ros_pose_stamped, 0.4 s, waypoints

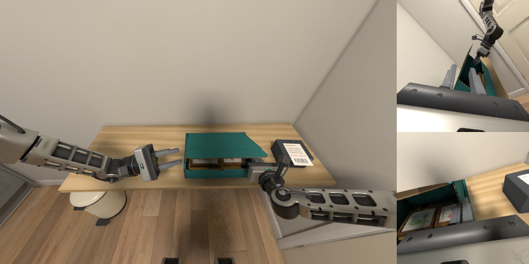R 435 -225 102, 95 1 -31, 0 -100 -5, 2. L 373 72 181, 15 -98 14, -54 -20 -81, 30. Base. Head 0 45. Camera 121 0 547, 71 0 -71, 0 -100 0
right_pose: {position: {x: 0.4352, y: -0.2249, z: 0.1022}, orientation: {x: -0.809, y: 0.014, z: -0.588, w: 0.018}}
right_gripper: {position: 0.0022}
left_pose: {position: {x: 0.3735, y: 0.0724, z: 0.1810}, orientation: {x: 0.241, y: -0.608, z: 0.737, w: 0.170}}
left_gripper: {position: 0.0302}
base: {forward: 0.0000, left: 0.0000, turn_left: 0.000}
head: {pan: 0.000, tilt: 0.784}

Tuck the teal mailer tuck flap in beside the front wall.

right_pose: {position: {x: 0.4353, y: -0.2247, z: 0.1017}, orientation: {x: -0.810, y: 0.014, z: -0.586, w: 0.018}}
right_gripper: {position: 0.0002}
left_pose: {position: {x: 0.3673, y: 0.0420, z: 0.1873}, orientation: {x: 0.143, y: -0.684, z: 0.695, w: 0.168}}
base: {forward: 0.0001, left: 0.0000, turn_left: 0.000}
head: {pan: 0.002, tilt: 0.784}
